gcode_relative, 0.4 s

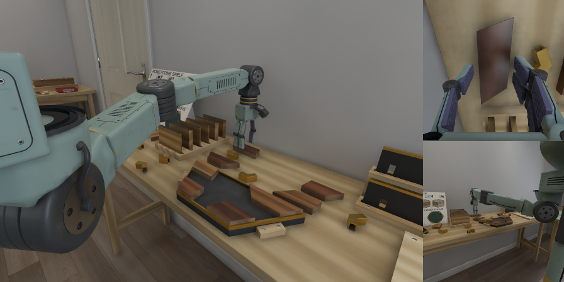R 897 102 46, 0 0 -100, -99 16 0, 60. Camera 176 -309 377, 72 58 -38, 63 -78 2

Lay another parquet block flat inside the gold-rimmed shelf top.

G91 G1 X-0.1 Y-0.4 Z-11.0 A0.0 B0.1 C-0.3 S43.7
